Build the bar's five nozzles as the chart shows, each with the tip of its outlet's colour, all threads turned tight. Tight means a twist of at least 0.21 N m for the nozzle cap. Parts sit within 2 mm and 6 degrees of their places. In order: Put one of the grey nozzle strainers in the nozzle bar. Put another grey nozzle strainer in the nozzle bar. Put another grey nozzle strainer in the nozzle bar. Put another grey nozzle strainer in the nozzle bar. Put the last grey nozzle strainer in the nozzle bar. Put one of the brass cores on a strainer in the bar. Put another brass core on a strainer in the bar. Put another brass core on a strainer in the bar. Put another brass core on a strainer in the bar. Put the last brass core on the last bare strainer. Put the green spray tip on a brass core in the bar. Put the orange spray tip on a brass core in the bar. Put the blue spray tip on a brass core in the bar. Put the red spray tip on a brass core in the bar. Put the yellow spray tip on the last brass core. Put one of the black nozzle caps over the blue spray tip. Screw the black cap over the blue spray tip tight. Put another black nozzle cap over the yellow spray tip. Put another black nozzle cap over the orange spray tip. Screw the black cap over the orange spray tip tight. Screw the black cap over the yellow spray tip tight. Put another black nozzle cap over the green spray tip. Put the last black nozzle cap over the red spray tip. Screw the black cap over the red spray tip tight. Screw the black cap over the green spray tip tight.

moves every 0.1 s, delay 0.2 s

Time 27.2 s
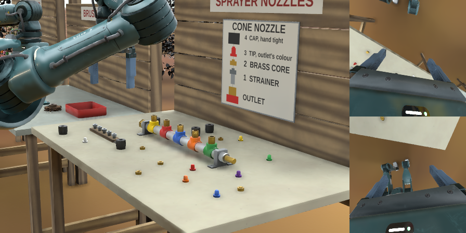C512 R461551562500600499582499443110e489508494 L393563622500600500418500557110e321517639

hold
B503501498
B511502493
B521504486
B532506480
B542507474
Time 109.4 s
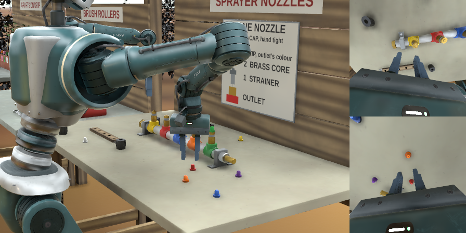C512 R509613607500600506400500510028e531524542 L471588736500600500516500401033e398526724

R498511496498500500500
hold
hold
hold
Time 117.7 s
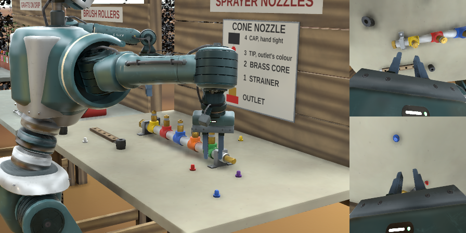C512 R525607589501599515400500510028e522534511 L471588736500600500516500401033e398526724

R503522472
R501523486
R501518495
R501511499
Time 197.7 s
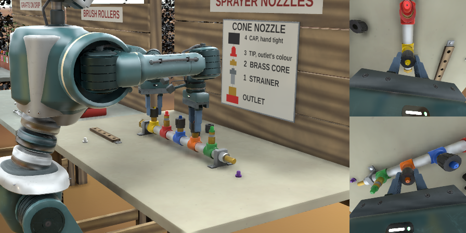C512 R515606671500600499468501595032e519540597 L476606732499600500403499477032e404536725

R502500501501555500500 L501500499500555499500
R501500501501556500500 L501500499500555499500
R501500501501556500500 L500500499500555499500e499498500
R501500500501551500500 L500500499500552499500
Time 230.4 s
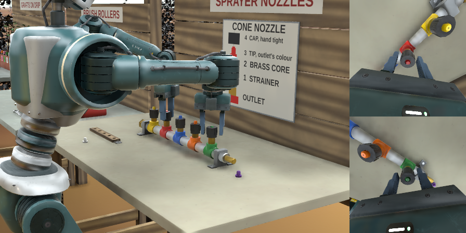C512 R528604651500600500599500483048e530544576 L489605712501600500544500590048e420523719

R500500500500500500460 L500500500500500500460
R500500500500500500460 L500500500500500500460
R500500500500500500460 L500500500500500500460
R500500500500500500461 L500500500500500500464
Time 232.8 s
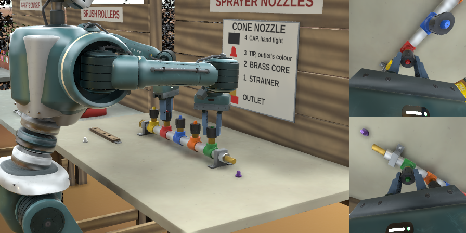C512 R528604651500600499406500533031e530546576 L488605712500600500442499419032e418531721

R502501502501555500500 L502501499501555499500
R502501502501555500500 L501501499500556499500
R502501502501556499500 L501501499500556499500
R502501501501556499500 L501501499500555499500e500500500
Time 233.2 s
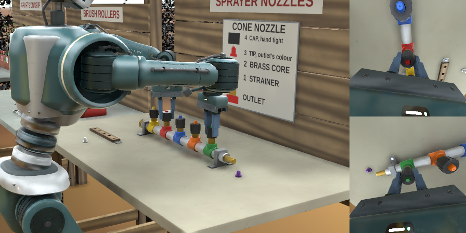C512 R528604651500600499460501591031e530546576 L489605712499600500401499487032e418532721

R502501501501555500500 L501501499500555499500
R502501501500555500500 L500501499500555499500
R502501501500555500500 L500501499500555499500
R502501501500555500500 L500501499500555500500
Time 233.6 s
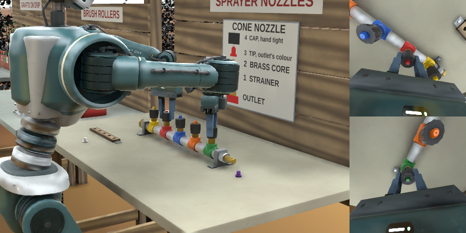C512 R528605651500600500540501592031e530547576 L489605712500600500423500564032e418533721

R502501500500552500500 L500501499500552500500e500500500
R502501500500532500500 L499501500500532500500
R501501500500512500500 L499501500500512500500
hold
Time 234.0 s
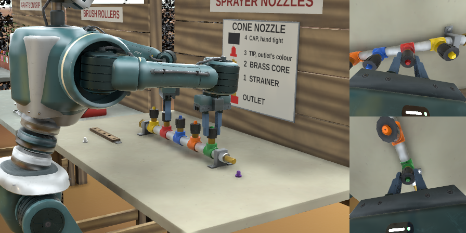C512 R528605651500600500592500539031e530547576 L489605712500600500489500599032e417534722

hold
R501501500500499500512 L499501500500499500511
R501500500500496500500 L499500500500496500500
R501500500500477500500 L499500500500477500500
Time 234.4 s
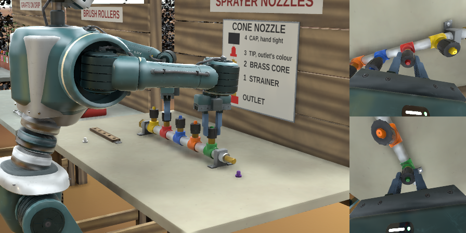C512 R528605651500600500594500534031e530547576 L489605712500600500494500600032e417534722

R500500500500456500500 L501499500500456499500
R500500500500447499500 L501499500500447500500
R500500500500445499500 L500500500500445500500e501495499
R500500500500444500500 L500500500500445500500
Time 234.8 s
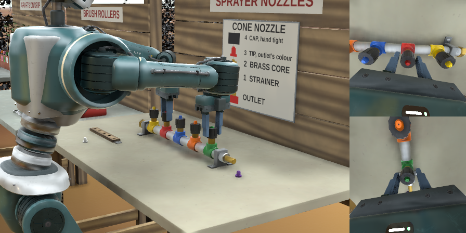C512 R528605651500600500571500571043e529547576 L489605712500600500452500588043e417534722

R500500500500445500500 L500500500499445500500
R500499500500445500500 L500500500499445500500
R500500500500445500500 L500500500500445500500
R500500500500445500500 L500500500500445500500e501495499
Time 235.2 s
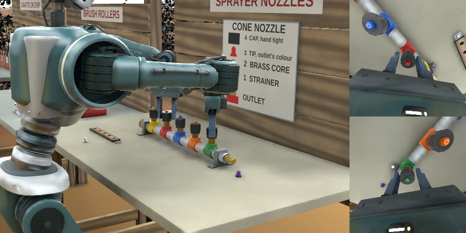C512 R528605651500600500496500600043e530547576 L489605712500600500403500524043e418532721

R500500500500445500500 L500500500500445500500
R500500500501445500500 L500500500500445500500
R500500500501445500500 L500500500500445500500
R500500500500445499500 L500500500500445500500
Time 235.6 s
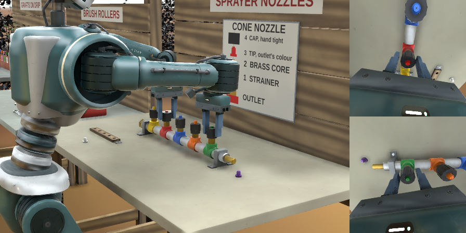C512 R528605651500600500424500565043e530546576 L489605712500600500416500446043e418531721

R500500500500445499500 L500500500500445499500e501494499
R500500501500445500500 L500500500500445499500
R500500500500445500500 L500500500500445500500
R500500500500445500500 L500501500499445500500
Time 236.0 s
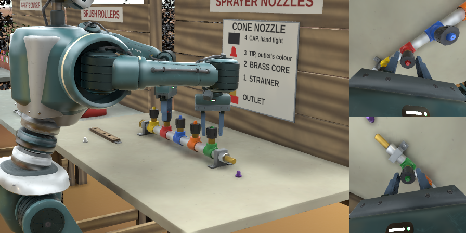C512 R528605651500600500401500488043e530546576 L489605712500600500483500401043e418530721

R500500500500445500500 L500500500500445500500
R500500500500445500500 L500499500500445500500e502493498
R500500500500445499500 L500500500500445500500
R500500500500445499500 L500500500500445500500
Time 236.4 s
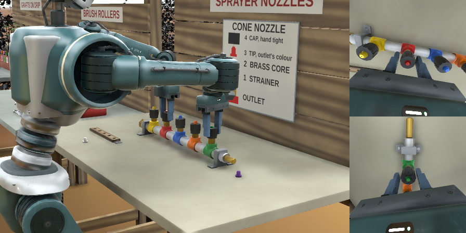C512 R528605651500600500441500419043e530545576 L489605712500600500561500421043e418529721

R500500500500445500500 L500500500500445500500
R500500500500445500500 L500500500499445500500
R500500500500445500500 L500500500499445500500
R500500500500445500500 L500500500500445500500e501493498
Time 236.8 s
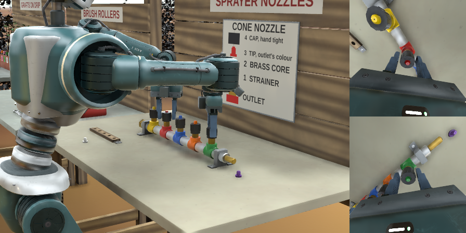C512 R528605651500600500519500402043e530545576 L489605712500600500600500490043e419527720

R500500500500445500500 L500500500500445500500
R500500500500445499500 L500500500500445500500
R500500500500449499500 L500500500500449500500
R500500500500468500500 L500500500500468500500
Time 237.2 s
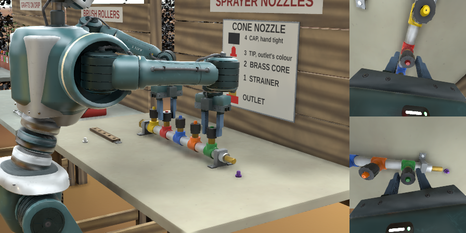C512 R528605651500600500585500447043e530545576 L489605712500600500575500566043e419525719

L500500500500488500500
R500500500500498500500 L500500500
hold
hold
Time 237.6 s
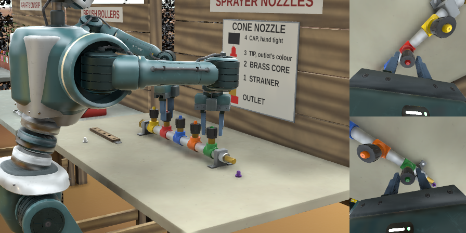C512 R528605651500600500599500483043e530545576 L489605712500600500543500590043e420524719

R500500500500501500460 L500500500500501500460
R500500500500501500460 L500500500500500500460
R500500500500500500462 L500500500500500500460
L500500500500500500466
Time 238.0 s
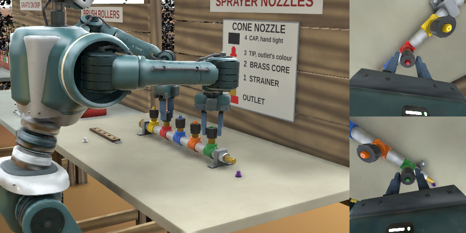C512 R528605651500600500599500483034e530545576 L489605712500600500544500590039e420524719

hold
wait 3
R501500500500504500500 L500500500500504500500
R501500500500523500500 L500500500500523500500e500500500
R501500500500543500500 L500500500500543500500
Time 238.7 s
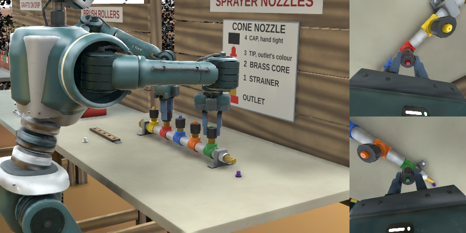C512 R528605651500600500599500483031e530545576 L489605712500600500544500590032e420524719

R500500500500553500500e500498501 L500500500500553500500
R500500500500555501500 L500500500500555500500
R500500500500555501500 L501500501501555500500
R500500500500555501500 L501501501501555500500e499503501
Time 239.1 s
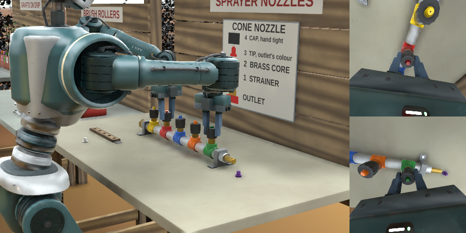C512 R528605651500600500576500435031e530545576 L489605711500600500584500555032e419525720

R500500500500555501500 L501501501500555500500
R499500501500555501500 L501501501501555500500
R499500501501555501500 L501501501501555500500
R499500501501555501500 L501501501501555500500
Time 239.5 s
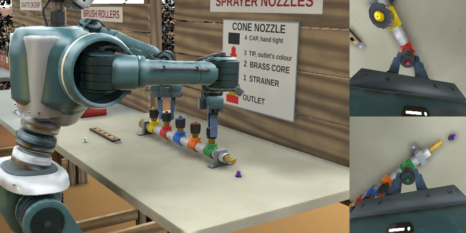C512 R528605651501600500505500400031e530545576 L489605711500600499597500476032e419527720

R499500502501555501500 L501501501501555500500e500501500
R500500502501555501500 L502501500501555500500
R500500502501555501500 L502501500501555499500
R500500502501555501500e500499500 L502501500500555499500
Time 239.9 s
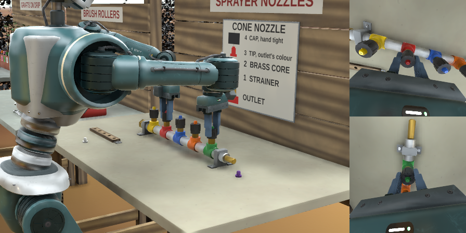C512 R528605650501600499430500429031e530545576 L489605711500600500549500413032e418529721

R500500502501555500500 L502501500500555500500
R501500503501555500500 L502501500501556499500
R501500503502555500500 L502501500500556499500
R501500502502556500500 L502501499500555500500
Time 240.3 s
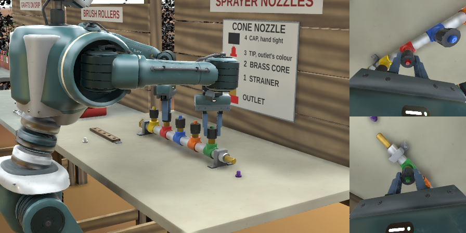C512 R528605650500600499400500503031e530545576 L489606712499600500470500405032e418530721

R502500502501556500500 L501501499500555499500e500502500
R502500502501555500500e500500501 L501501499500555499500
R502500502501555500500 L501501499501555500500
R502500502501555499500 L501501499500555499500
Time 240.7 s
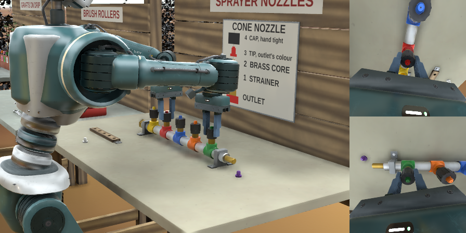C512 R528605651500600499434501575031e530546576 L489606712500600500409500458032e418532721

R502500501501555499500 L501501499500555499500
R502500501501556500500 L501501499500556500500
R502500501500555500500 L500501499500555500500
R502500501500555500500 L500501499500555499500
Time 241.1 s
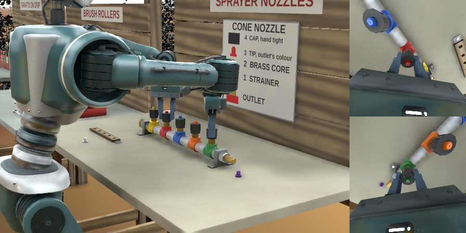C512 R528605651500600499510501599031e529546576 L489606712500600500408500538032e418533722

R502500500500555499500e501499499 L500501499500555500500e500500500
R502500500500552500500 L500501499500551500500
R502500500500533500500 L500501500500532500500
L500501500500512500500
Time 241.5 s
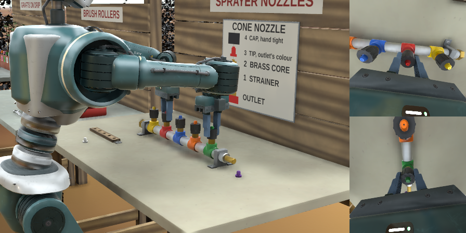C512 R528605651500600500580500560031e529547576 L489606712500600500465500594032e417534722

hold
hold
R501500500500500500512 L500500500500500500511
hold
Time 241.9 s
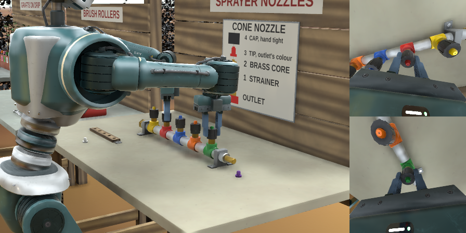C512 R528605651500600500594500535031e529547576 L489606712500600500493500600032e417534722

hold
hold
R500500499500496500500 L500500500500496499500
R500500499500477499500 L500500500500477499500
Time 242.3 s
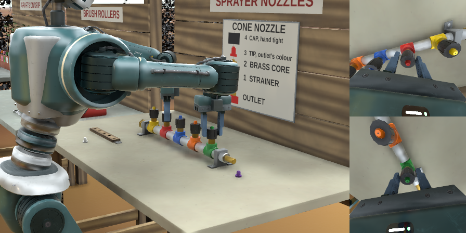C512 R528605651500600500594500534043e529547576 L489606712500600500493500600043e417534722

R500500500500456499500 L500500500500457500500
R500500500500447500500 L500500500500447500500e502496499
R500501500500445500500 L500500500499445500500
R500500500500445500500 L501499500499445500500
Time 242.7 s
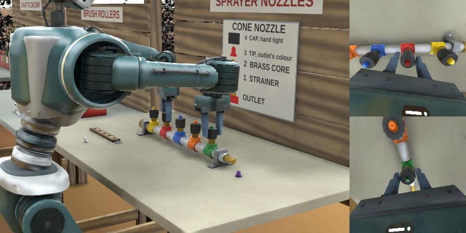C512 R528605651500600500577500563043e530547576 L489606712500600500461500592043e417534722

R500500500500445500500 L500500500500445500500
R500500500500445500500 L500500500500445500500e502496499
R500500500500445499500 L500500500500445500500
R500500501501445499500 L500500500500445500500
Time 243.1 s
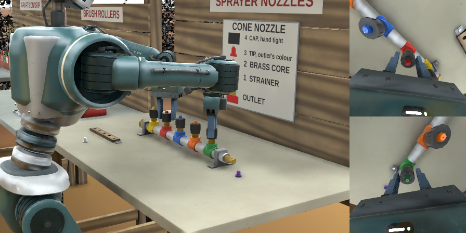C512 R528605651500600500506500600043e530546576 L489606712500600500406500534043e417533721

R500500501500445500500 L500500500499445500500
R500500500500445500500 L500500500499445500500e501495499
R500500500500445500500 L500500500500445500500
R500500499500445500500 L500499500500445500500
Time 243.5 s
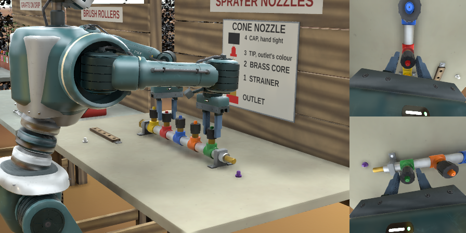C512 R528605651500600500431500573043e530546576 L489606712500600500411500455043e418532721

R500500500500445500500 L500500500500445500500
R500500500500445500500 L500500500500445500500
R500500500500445499500 L500500500500445500500e501496499
R500500500500445499500 L500500500500445500500
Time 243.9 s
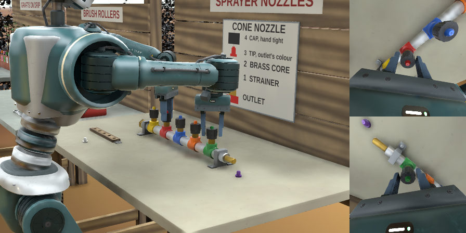C512 R528605651500600500400500499043e530546576 L489606712500600500473500404043e418530721

R500500500500445500500 L500500500500445500500
R500500500500445500500 L500500500500445500500e500495499
R500500500500445500500 L500500500500445500500
R500500500500445500500 L500500499500445500500
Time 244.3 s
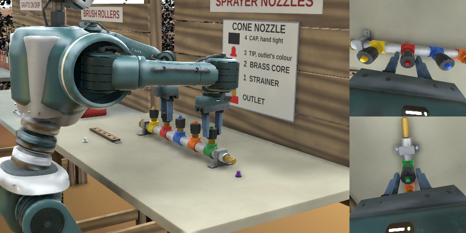C512 R528605651500600500433500426043e530545576 L489606712500600500552500415043e418529721

R500500500500445500500 L500500500500445500500
R500500500500445500500 L500500500500446500500e502494498
R500500500500445500500 L500500500500445500500
R500500500500445499500 L500500500500445500500
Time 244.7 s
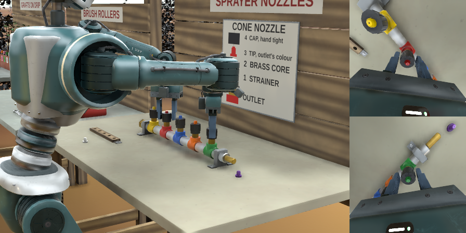C512 R528605651500600500509500400043e530545576 L489606712500600500598500480043e419528720

R500500500500445499500 L500500500500445500500
R500500500500445500500 L500500500500445499500e502493498
R500500500500449500500 L500500500500449499500
R500500500500468500500 L500500500499468500500
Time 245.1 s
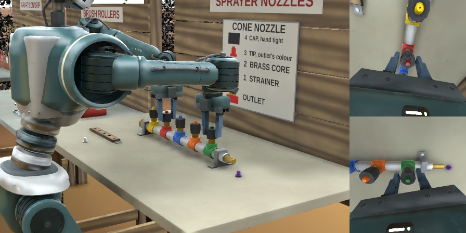C512 R528605651500600500579500439043e530545576 L489606712500600500581500558043e419525720

R500500500500488500500 L500500500499488500500
L500500500500498500500
R500500500 L500500500
R500500500500501500460 L500500500500500500460
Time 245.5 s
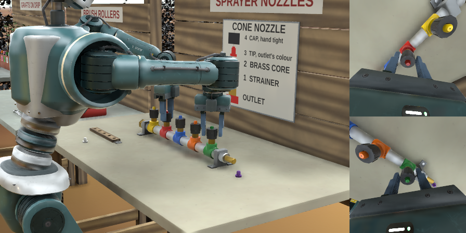C512 R528605651500600500599500483043e530545576 L489606712500600500544500590043e420524719

R500500500500500500460 L500500500500500500460
R500500500500500500460 L500500500500500500460
R500500500500500500466
hold
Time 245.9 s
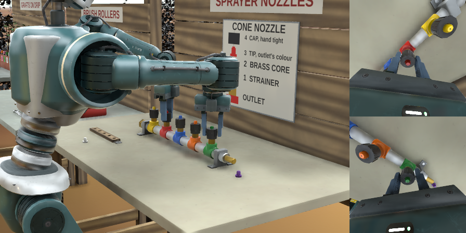C512 R528605651500600500599500483034e530545576 L489606712500600500543500590033e420524719

hold
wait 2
R501500500500504500500 L500500500500504500500
R501500500500523500500 L500500500500523500500
R501500500500544500500 L500500500500544500500
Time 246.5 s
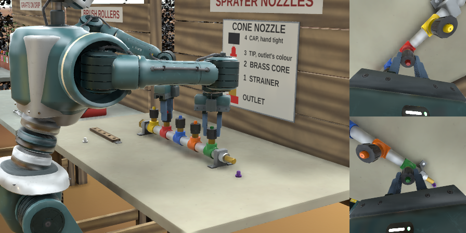C512 R528605651500600500599500483031e530545576 L489606712500600500544500590032e420524719

R501500500500553500500 L500500500501553500500
R500500500500555500500 L500500501501555500500
R500500500500555500500 L500500501501555500500e501502500
R500500500500555501500e500499501 L500500501501555500500
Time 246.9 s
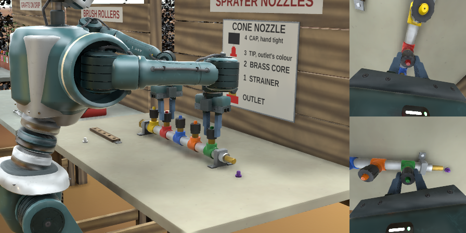C512 R528605651500600500570500428031e530545576 L489606711500600500589500546032e419526720

R500500500500556501500 L501500501501555500500
R500500501500555501500 L501500501501555500500
R500500501500555501500 L501500501501555500500
R500500501501555501500 L501500501501555499500
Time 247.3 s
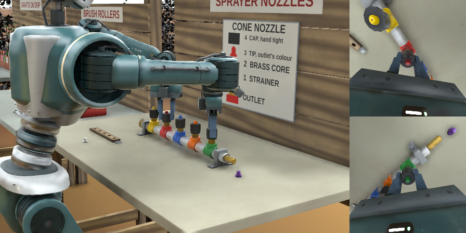C512 R528605651500600500494500400031e530545576 L489606711500600499594500467032e419527720

R500500501501555501500 L502500501501555499500
R500500502501555501500 L502500500501555499500
R500500502501555501500 L502500500501555499500e500501500
R500500502501555501500e500499501 L502500500501556499500
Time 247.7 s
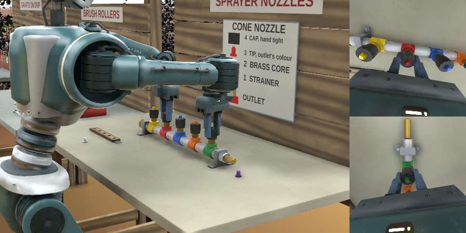C512 R528605651500600499423500436031e530545576 L488606711499600499540500408032e418529721

R500500502501556501500 L502500500501556499500
R501500502501555500500 L502500500501555499500
R501500502501555500500 L502501500501555499500
R501500502501555500500 L502501499500555499500
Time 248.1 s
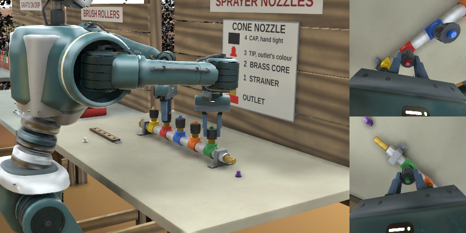C512 R528606650500600499401500513031e530545576 L488606712499600500459499409032e418530721

R501500502501555500500 L502501499500555499500
R502500502501555500500 L501501499500555499500e499500500
R502500502501555500500 L501501499500555499500
R502500502501555500500e500499500 L501501499500555499500
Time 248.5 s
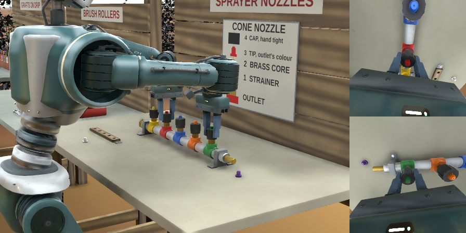C512 R528606651500600499442501582031e530546576 L489606712499600500405499467032e418532721

R502500501501556500500 L501501499500556499500
R502500501501556500500 L501501499500556499500
R502500501501556500500 L500501499500555499500
R502500501501555500500 L500501499500555499500
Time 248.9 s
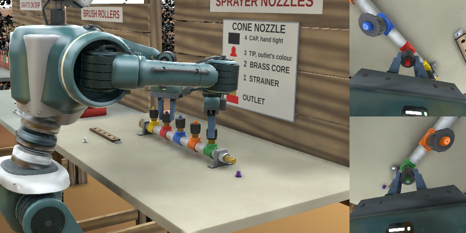C512 R528606651500600499521501598031e529546576 L489606712499600500412499548032e418533721

R502500500501555500500 L500501499500555499500
R502500500500551500500 L500501499500551500500
R502500500500533500500 L500501499500533500500e499500500
Re500499499
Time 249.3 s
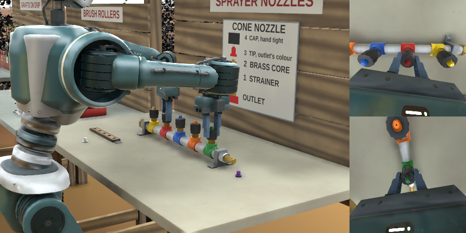C512 R528606651500600500585500552031e529548576 L489606712500600500474500597032e417534722

hold
hold
R501500500500500500512 L500500500500500500511
hold
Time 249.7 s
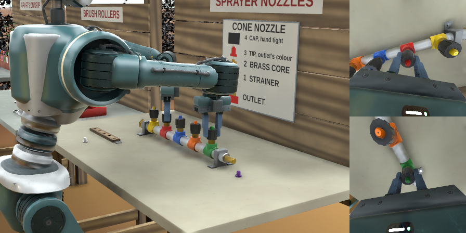C512 R528606651500600500594500535031e529547576 L489606712500600500493500600032e418534722

L500500500
hold
R500500500500496500500 L500499500500496500500
R500500500500479500500 L500500500500479500500
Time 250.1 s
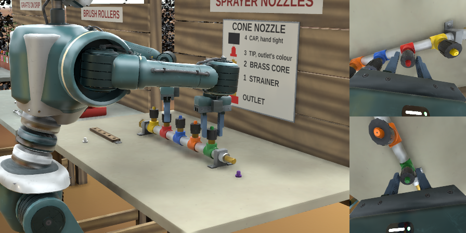C512 R528606651500600500594500534043e529548576 L489606711500600500493500600043e418534722

R500500500500461499500 L500500500500461500500
R500500500501452499500 L500500500500452500500
R500500500500450500500 L500500500499450499500
R500500500500450500500 L500500500499450499500e499496500
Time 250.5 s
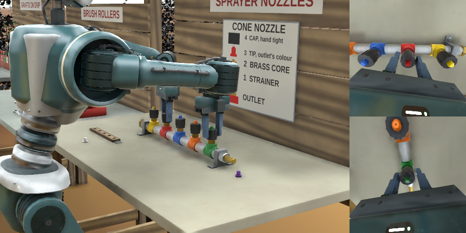C512 R528606651501600500574500568043e529547576 L489606712499600500456499590043e418534722

R500500500500450500500 L500500500500450500500
R500500500500450500500 L500499500500450500500
R500500500500450500500 L500500500500450500500
R500500500500450499500 L500500501500450500500
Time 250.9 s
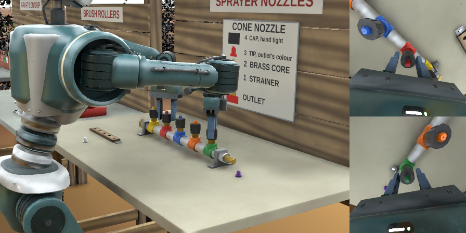C512 R528606651500600500508500600043e529547576 L489606711500600500406500535043e417533722

R500500500500450499500 L500500500499450500500e502496499
R500500500500450500500 L500500500499450500500
R500500500500450500500 L501500500500450500500
R500500500500450500500 L500500500500450500500
